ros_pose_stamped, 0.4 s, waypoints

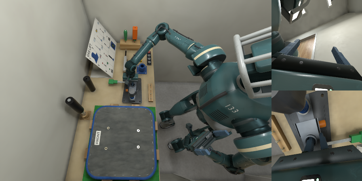R 420 -384 55, 6 15 -99, 94 -35 0, 19. L 228 155 421, -6 10 99, 95 31 2, 110. Base. Camera 559 105 964, -16 -43 -89, -95 30 3
right_pose: {position: {x: 0.4204, y: -0.3835, z: 0.0548}, orientation: {x: -0.820, y: -0.566, z: -0.067, w: 0.047}}
right_gripper: {position: 0.0195}
left_pose: {position: {x: 0.2276, y: 0.1548, z: 0.4207}, orientation: {x: -0.025, y: -0.054, z: -0.585, w: 0.809}}
left_gripper: {position: 0.1100}
base: {forward: 0.0000, left: 0.0000, turn_left: 0.000}

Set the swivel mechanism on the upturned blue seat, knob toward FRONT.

right_pose: {position: {x: 0.4269, y: -0.3513, z: 0.1460}, orientation: {x: -0.881, y: -0.465, z: -0.083, w: 0.044}}
right_gripper: {position: 0.0005}
left_pose: {position: {x: 0.2261, y: 0.1564, z: 0.4207}, orientation: {x: -0.025, y: -0.055, z: -0.585, w: 0.809}}
base: {forward: -0.0001, left: 0.0001, turn_left: 0.000}
